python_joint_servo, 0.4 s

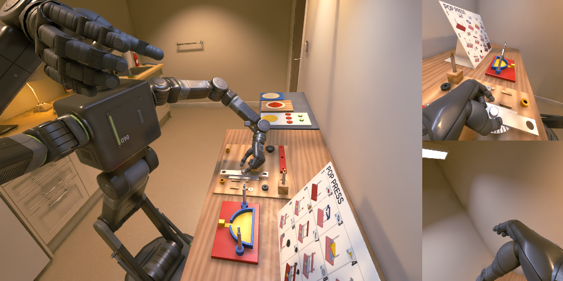R joints 116 54 -62 111 -132 96 -59, 491 -271 685, 85 35 -39, 45 -88 19, 96, tips 15 -12 123, 21 106 124, 4 106 125, -13 107 122, -28 104 102. L joints 60 66 -96 72 154 -63 -57, 362 326 60, -48 -52 -71, -74 68 1, 23, tips 15 -20 124, 15 -73 125, 6 -43 74, -10 -40 66, -22 -39 60. Torso joints 381. Base. Camera 693 -459 716, -47 73 -50, 87 49 -10
right.servo_j([2.017, 0.938, -1.082, 1.937, -2.298, 1.674, -1.027])
right.gripper.move(0.096)
right.move_thumb(0.015, -0.012, 0.123)
right.move_index(0.021, 0.106, 0.124)
right.move_middle(0.004, 0.106, 0.125)
right.move_ring(-0.013, 0.107, 0.122)
right.move_little(-0.028, 0.104, 0.102)
left.servo_j([1.050, 1.157, -1.682, 1.258, 2.689, -1.092, -0.995])
left.gripper.move(0.023)
left.move_thumb(0.015, -0.020, 0.124)
left.move_index(0.015, -0.073, 0.125)
left.move_middle(0.006, -0.043, 0.074)
left.move_ring(-0.010, -0.040, 0.066)
left.move_little(-0.022, -0.039, 0.060)
torso.move(0.381)
base.move(0.000, 0.000, 0.000)

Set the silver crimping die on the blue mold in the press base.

right.servo_j([2.018, 0.937, -1.082, 1.935, -2.298, 1.674, -1.028])
left.servo_j([0.971, 1.126, -1.609, 1.213, 2.666, -1.098, -1.012])
left.move_middle(0.006, -0.043, 0.073)
left.move_little(-0.021, -0.039, 0.059)
